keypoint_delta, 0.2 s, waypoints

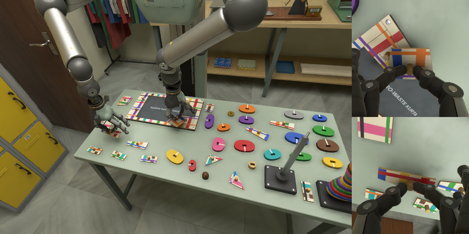R -362 627 567, 0 100 0, 100 0 4, 7, tips 0 -13 145, 23 78 145, 0 11 147, -23 78 145. L -56 630 621, 0 100 0, -81 0 -59, 7, tips 0 12 145, 23 -81 144, 0 -12 146, -23 -84 143. Base. Camera 1478, -7 71 70, 100 10 0

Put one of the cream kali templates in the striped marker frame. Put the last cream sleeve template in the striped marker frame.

R500500500507500500494500499t500508497i500500500m500488494r500500500 L487500519501499510496500489t500493497i500500500m500512495r500496498 B500500500
